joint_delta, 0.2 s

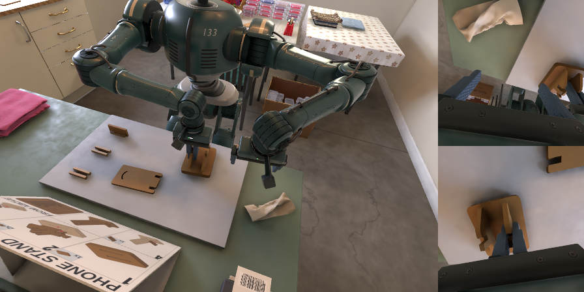R joints 86 -2 -95 89 -93 85 -96, 371 101 871, 0 -1 -100, 13 -99 1, 8. L joints 103 58 -105 98 111 -100 -133, 399 302 950, -35 -4 -94, 12 -99 0, 110. Torso joints 353. Base. Camera 803 278 1418, -67 -14 -73, -29 95 9

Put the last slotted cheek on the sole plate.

R495502496500495495498492
